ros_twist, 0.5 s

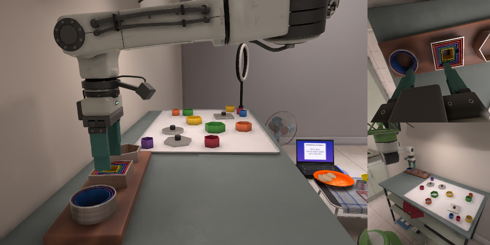R 736 401 101, 0 1 -100, 28 -96 -1, 67. Base. Camera 446 818 289, 29 -92 -25, -96 -29 -3

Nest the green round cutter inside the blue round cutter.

twist: {linear: {x: 0.021, y: -0.238, z: -0.001}, angular: {x: 0.00, y: 0.00, z: 0.00}}
gripper: {position: 0.067}
cmd_vel: {linear: {x: 0.000, y: 0.000}, angular: {z: 0.000}}
